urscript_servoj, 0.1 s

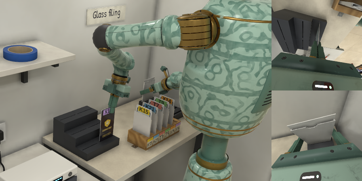R joints 23 1 15 48 48 -21 131, 596 -305 87, 84 4 -54, 5 -100 0, 93. L joints 78 19 -117 84 100 -86 11, 421 157 167, -2 26 -96, -100 -5 0, 1. Torso joints 529. Base. Camera -607 1243 875, 59 -71 -38, -74 -67 10
servoj([0.3973, 0.0241, 0.2685, 0.8327, 0.8397, -0.3727, 2.2854]) # right
rq_move(40) # right
servoj([1.3561, 0.3376, -2.0445, 1.4661, 1.7390, -1.5075, 0.1919]) # left
rq_move(253) # left
set_torso([0.529])
set_base([0.000, 0.000, 0.0000])

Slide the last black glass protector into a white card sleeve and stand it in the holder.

servoj([0.3603, -0.0222, 0.3363, 1.0007, 0.7223, -0.5186, 2.3980]) # right
rq_move(64) # right
servoj([1.4059, 0.3577, -2.0388, 1.5251, 1.7783, -1.5439, 0.2213]) # left
rq_move(255) # left
